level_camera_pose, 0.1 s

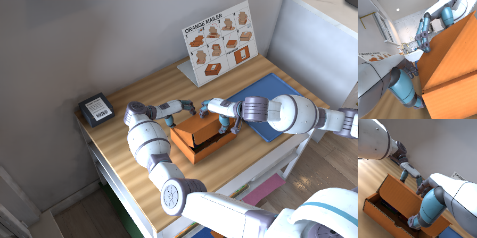R 151 1059 806, -13 98 14, -71 -19 68, 77, tips 22 8 153, 30 105 155, 5 105 155. L 41 1150 882, 53 84 10, -68 49 -54, 75, tips 21 -11 154, 30 -105 155, 6 -106 154. Base. Camera 1996, 1 79 61, 100 -1 0
R538765452487598514429481568077t500500500i500500500m500500500 L510787470553584510432549446075t500500500i500500500m500500500 B500500500

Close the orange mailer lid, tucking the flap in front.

R537765452487598514429481568062t499505500i499500500 L510788470553584510432549446075
